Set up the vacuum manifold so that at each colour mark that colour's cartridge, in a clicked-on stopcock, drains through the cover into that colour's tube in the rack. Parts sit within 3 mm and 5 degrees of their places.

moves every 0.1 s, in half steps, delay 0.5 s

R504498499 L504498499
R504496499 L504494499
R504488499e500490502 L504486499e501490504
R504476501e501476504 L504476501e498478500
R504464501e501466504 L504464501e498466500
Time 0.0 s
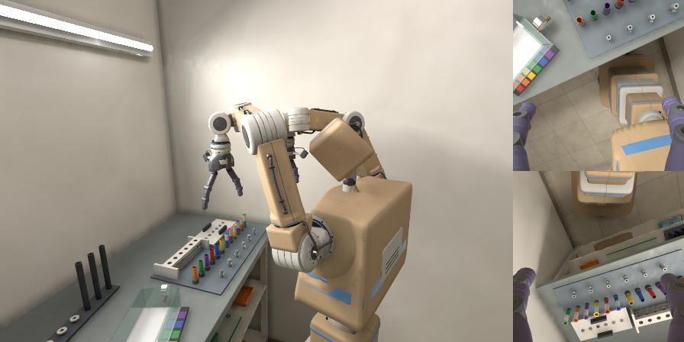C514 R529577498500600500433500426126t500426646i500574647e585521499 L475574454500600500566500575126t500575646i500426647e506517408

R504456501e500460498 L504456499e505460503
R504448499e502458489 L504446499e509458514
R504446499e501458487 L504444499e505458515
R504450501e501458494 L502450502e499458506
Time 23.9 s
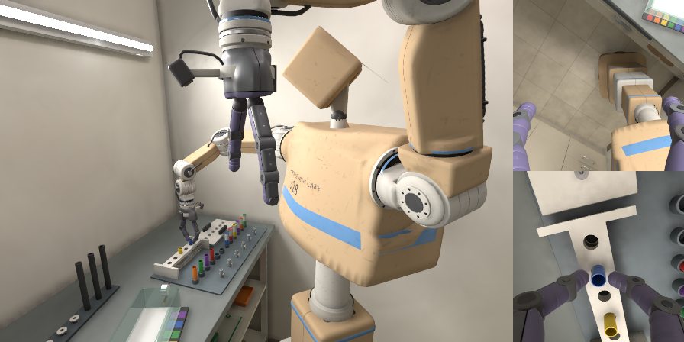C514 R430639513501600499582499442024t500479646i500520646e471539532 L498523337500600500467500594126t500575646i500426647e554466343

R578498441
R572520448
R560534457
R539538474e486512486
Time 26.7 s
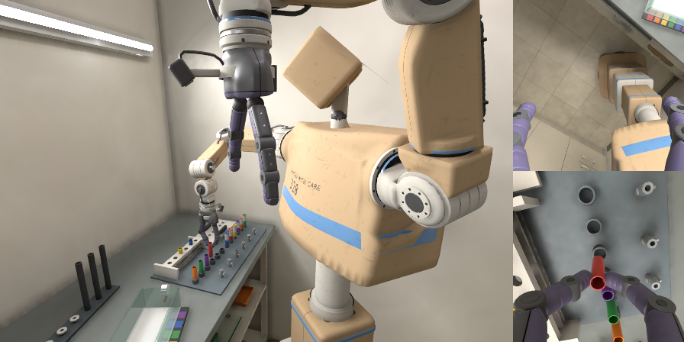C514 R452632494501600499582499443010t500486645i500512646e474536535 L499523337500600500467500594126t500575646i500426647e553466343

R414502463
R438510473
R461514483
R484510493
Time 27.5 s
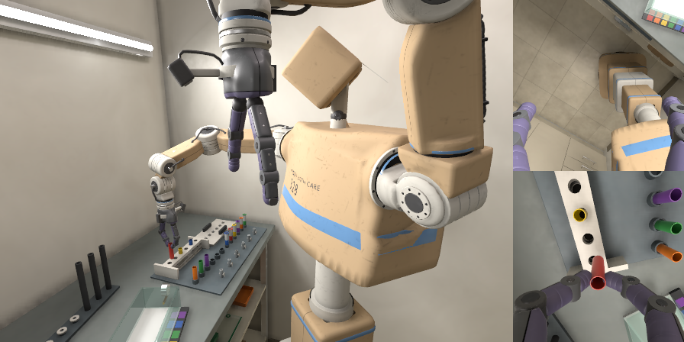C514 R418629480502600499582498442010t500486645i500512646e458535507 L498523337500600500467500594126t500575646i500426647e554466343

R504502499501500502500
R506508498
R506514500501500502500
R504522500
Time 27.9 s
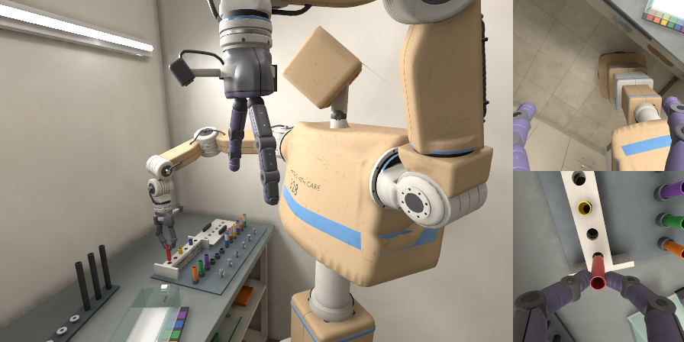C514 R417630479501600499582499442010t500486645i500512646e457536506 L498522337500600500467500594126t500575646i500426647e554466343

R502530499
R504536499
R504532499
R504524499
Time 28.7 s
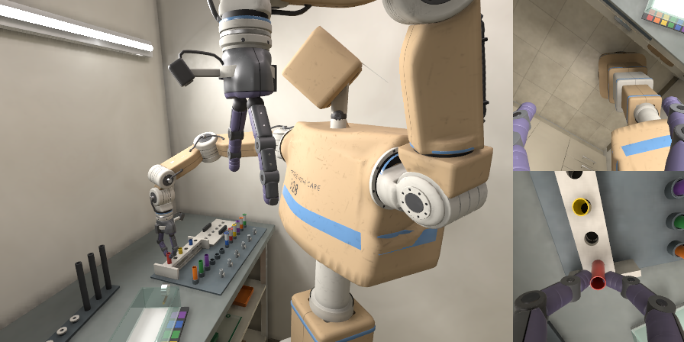C514 R417639479500600500582500443010t500486645i500512646e457541505 L498523337500600500467500594126t500575646i500426647e554466343

hold
R504494499t500512495i500484493
Rt500504498i500494498
Rt500499500i500501500
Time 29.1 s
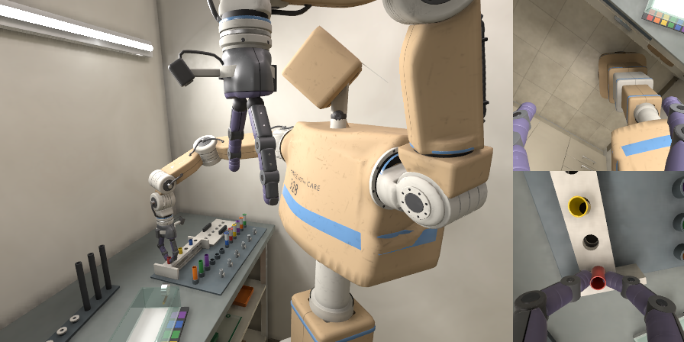C514 R417643479500600500582500443010t500486645i500512646e457544503 L498523337500600500467500594126t500575646i500426647e554466343

R504492499t500497500i500503500
R504480499t500495500i500505500
R504462500t500493500i500507500
R516438502
R531426503e509450533
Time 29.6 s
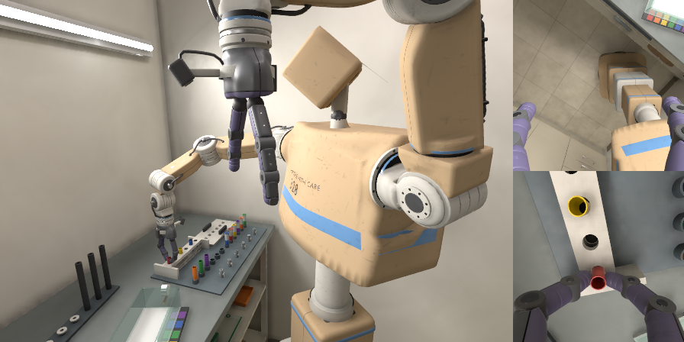C514 R417642479500600500582500443012t500485645i500514646e457544503 L498523337500600500467500594126t500575646i500426647e554466343

R561436508
R589458512
R603480515499500498500t500500501
R607498516499500496500
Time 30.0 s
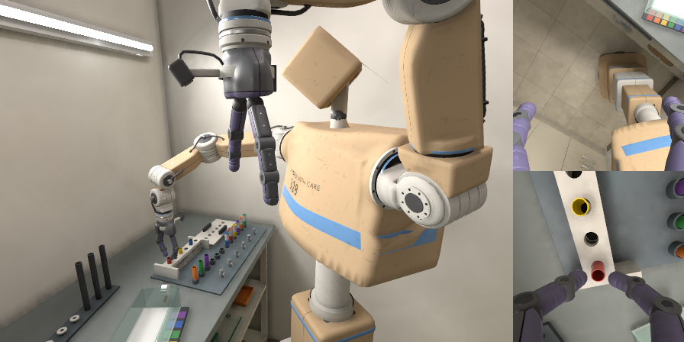C514 R417637479500600500582500442023t500479645i500519646e457541505 L498523337500600500467500594126t500575646i500426647e554466343

R598522513
R581542509
R552548505
R522540502
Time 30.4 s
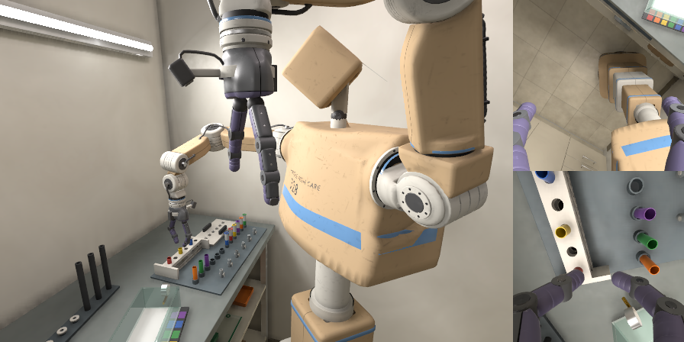C514 R434626482499600500582501443028t500477646i500521646e464533521 L499523337500600500467500594126t500575646i500426647e554466343

R507522502
hold
R504496499
hold
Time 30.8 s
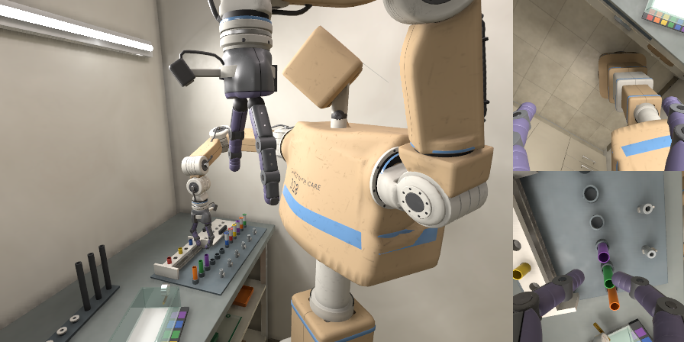C514 R451633485500600499582499443028t500477646i500522646e468538528 L498523337500600500467500594126t500575646i500426647e553466343

R504498499
R502512499
R500526500t500506500i500496501
R501530497e490508485
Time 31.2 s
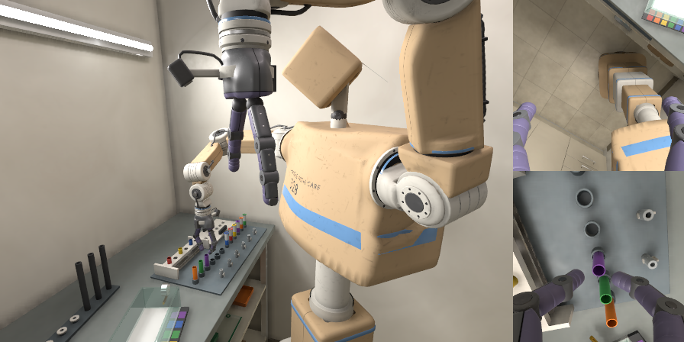C514 R451637485501600499582499443028t500477646i500522646e468539528 L498523337500600500467500594126t500575646i500426647e554466343

R502524499500500500500t500506499i500496500e494510490
R502512499t500506500i500494500e499510496
Rt500505500i500494500e499504498
Rt500505500i500495500
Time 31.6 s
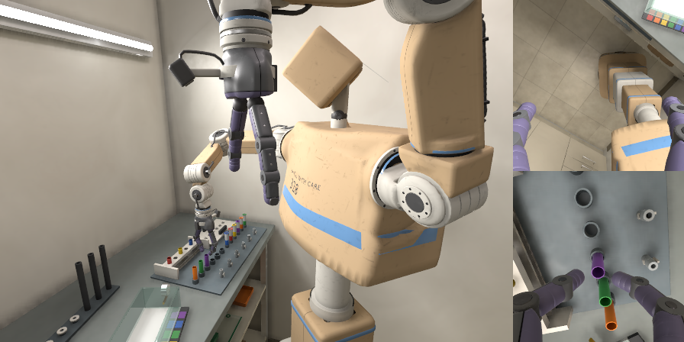C514 R451640485501600499582499443026t500479646i500521646e468541527 L498523337500600500467500594126t500575646i500426647e553466343

Rt500503499i500495498
Rt500509496i500486494
R502494499t500515493i500477489
R502482499t500516492i500476488
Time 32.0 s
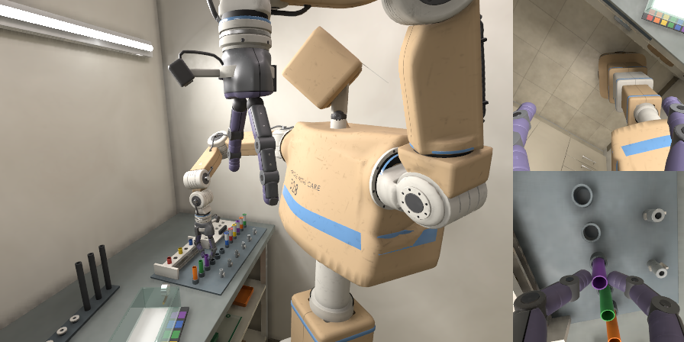C514 R451644485501600499582499443013t500486646i500516647e467542526 L498522337500600500467500594126t500575646i500426647e554466343

R502468499t500516492i500475488
R501446502
R497430510
R487430533
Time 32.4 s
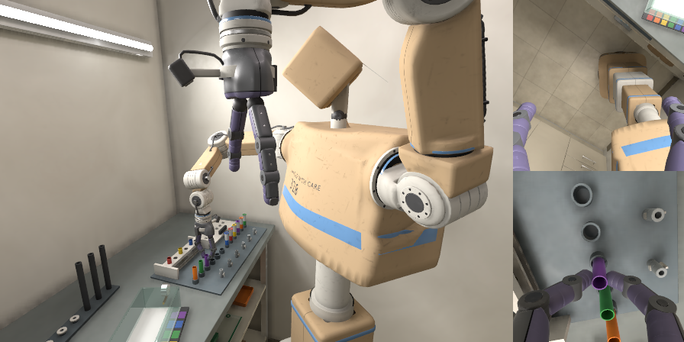C514 R451643485501600499582499443010t500487646i500514647e467542526 L498523337500600500467500594126t500575646i500426647e553466343

R475442555
R467464573
R463484581
R460494583e518494519
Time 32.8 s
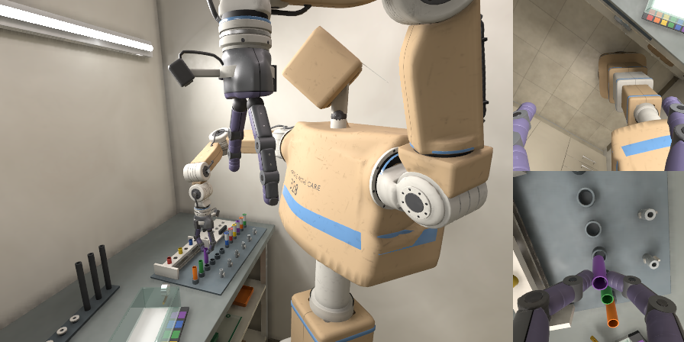C514 R450633486501600499582499443009t500488646i500514646e469537529 L498523337500600500467500594126t500575646i500426647e553466343

R460498583e510494509
R461502580
R467508569
R479516549
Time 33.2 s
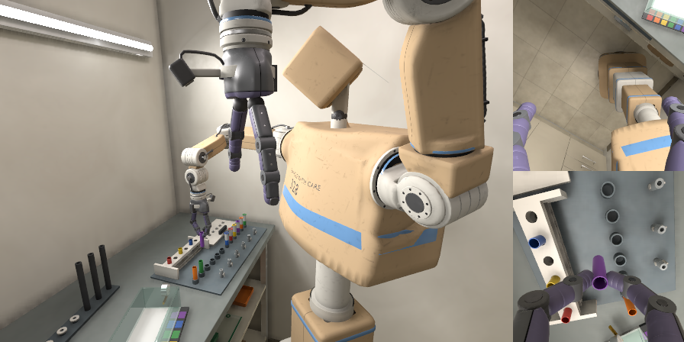C514 R444625499501600499582498443009t500488646i500514646e474534536 L498523337500600500467500594126t500575646i500426647e553466343

R489520526
R497512510
R503502501
hold
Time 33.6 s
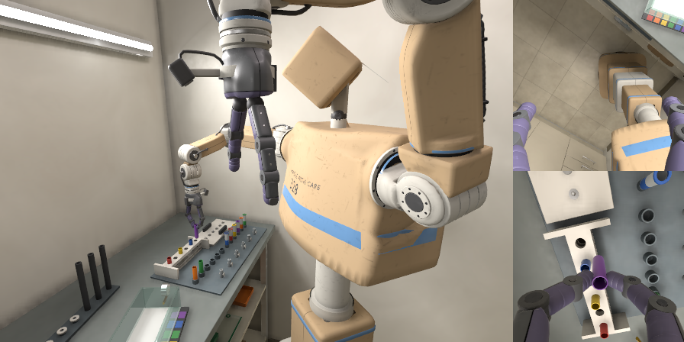C514 R434626518502600498582498443009t500488646i500514646e477534539 L498523337500600500467500594126t500575646i500426647e553466343

hold
R504502499500500500500
R504508499497500499500
R504514499
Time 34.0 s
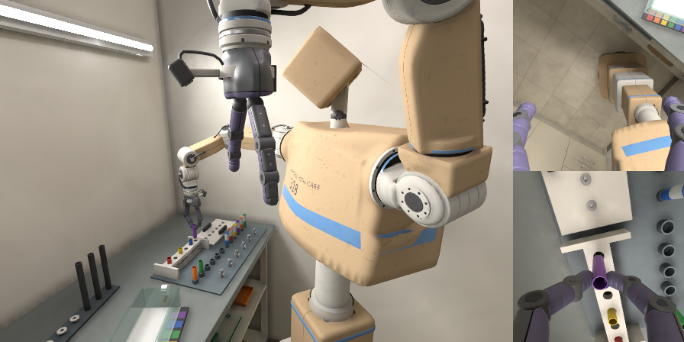C514 R432630522501600499582498443009t500488646i500514646e477535538 L498523337500600500467500594126t500575646i500426647e554466343

R504522499
R504532499
R504536499
R502532499
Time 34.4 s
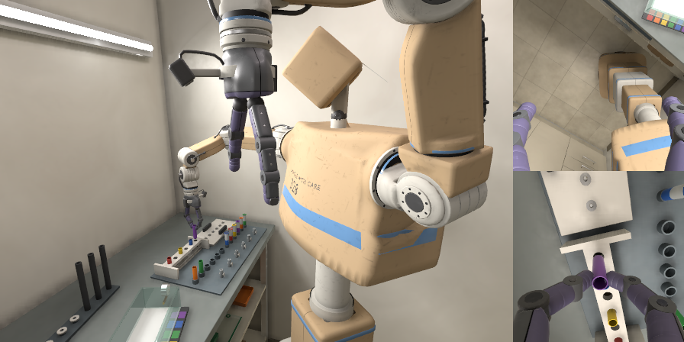C514 R432630522502600499582498443009t500488646i500514646e477535538 L498523337500600500467500594126t500575646i500426647e554466343

R502524499
R504514499
R504508499
hold
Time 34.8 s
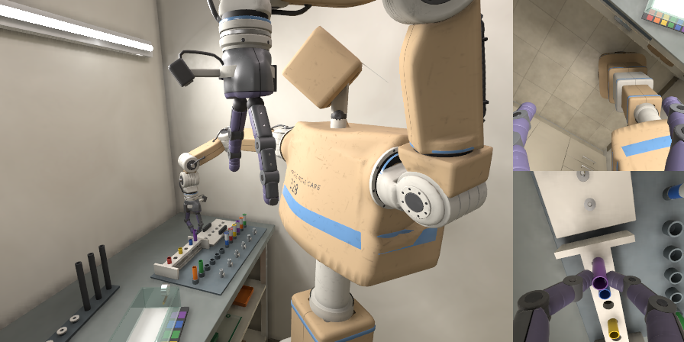C514 R432637522502600498582497443009t500488646i500514646e475538537 L498523337500600500467500594126t500575646i500426647e554466343

R504498499
hold
hold
Rt500512495i500481492
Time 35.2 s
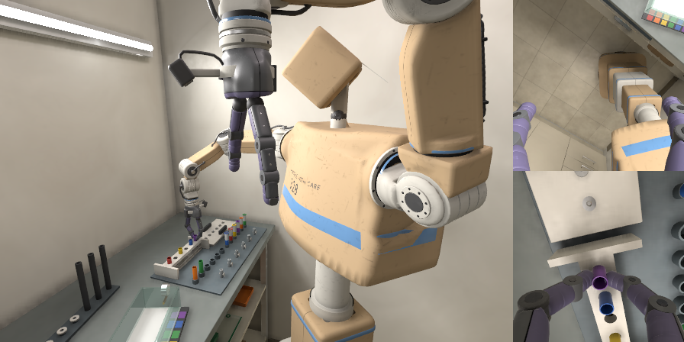C514 R432643522502600498582497443009t500488646i500514646e474541535 L498523337500600500467500594126t500575646i500426647e554466343

R502494499t500504499i500493498
Rt500499500i500501500
R504492499t500497500i500503500
R504480499t500495499i500505499
R505464496t500491499i500508499
R508444482t500493500i500505500
R513434463
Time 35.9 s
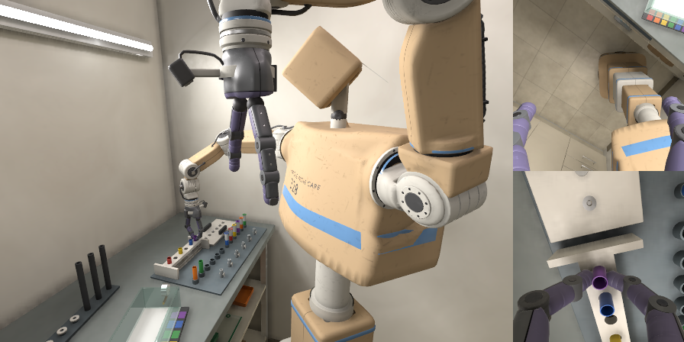C514 R432643522502600498582497443012t500487646i500515647e474541535 L498523337500600500467500594126t500575646i500426647e554466343

R522450435
R529470411502500499500e483486483
R534486401e472490472
R535494398e466496464
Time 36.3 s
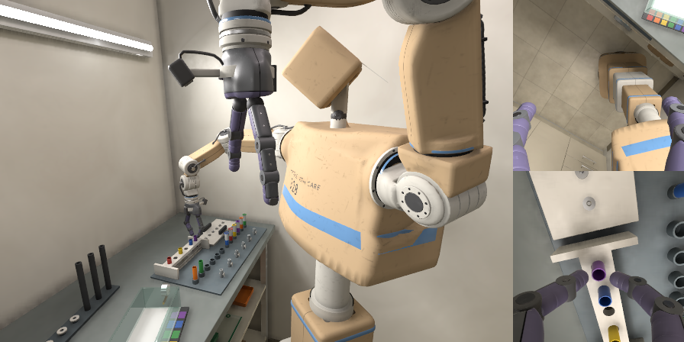C514 R433636520502600498582497443027t500478645i500522646e476538537 L498523337500600500467500594126t500575646i500426647e554466343

R535498398e464500458
R536500400
R532512408500500500500
R528524420
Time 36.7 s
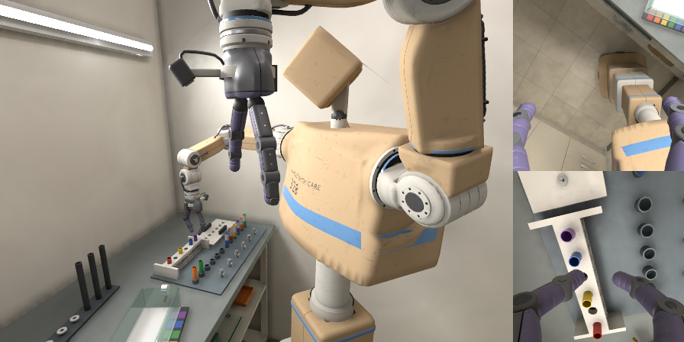C514 R438629503501600499582498443028t500477646i500522647e474535535 L498523337500600500467500594126t500575646i500426647e553466343

R520530447
R510532472
R505520491
hold
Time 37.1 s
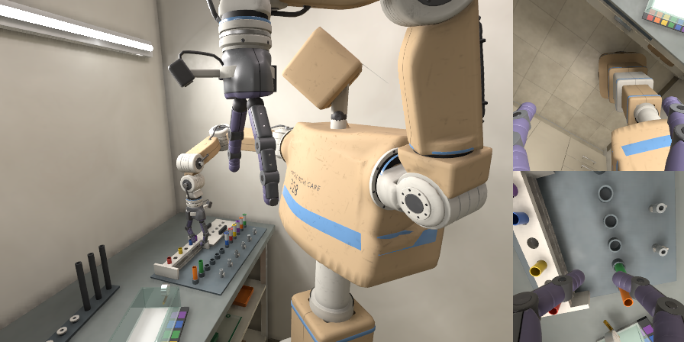C514 R445630482501600500582499443028t500477646i500522647e466535525 L498523337500600500467500594126t500575646i500426647e553466344

hold
hold
R502512499
R500526500t500504500i500495500
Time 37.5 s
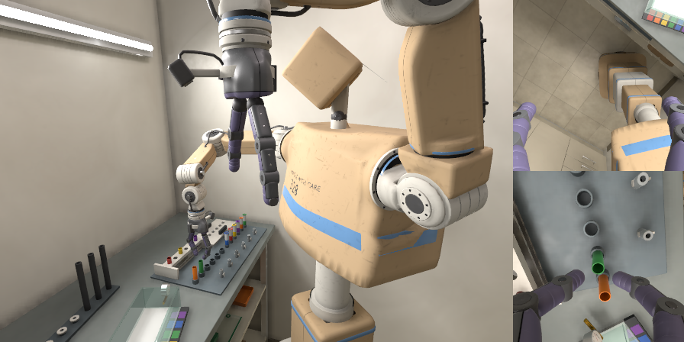C514 R448637475501600500582499443028t500477646i500522647e462540519 L498523337500600500467500594126t500575646i500426647e553466344

R503530501
R502524499t500505500i500495500
R502512499t500504500i500495500
Rt500504500i500495500
